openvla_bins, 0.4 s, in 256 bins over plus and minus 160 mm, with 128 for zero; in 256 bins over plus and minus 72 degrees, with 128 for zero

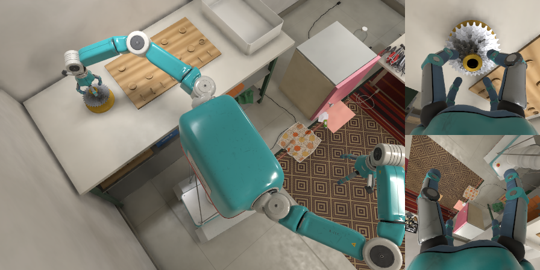R 567 140 1066, 1 37 93, -49 -81 33, 126, tips 0 -73 123, 72 0 123, 0 72 123, -72 0 123. L -538 -228 1396, -1 36 93, -58 -76 29, 68, tips 0 41 123, 40 0 124, 0 -40 123, -40 0 123. Base. Camera 1332, -1 -37 -93

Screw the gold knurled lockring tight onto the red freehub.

128 128 128 128 128 128 255 128 128 128 128 128 128 128 128 128 128 128 128 152 112 74 128 128 128 182 128 130 128 130 128 128 128 126 128 126 128 128 128 128 128
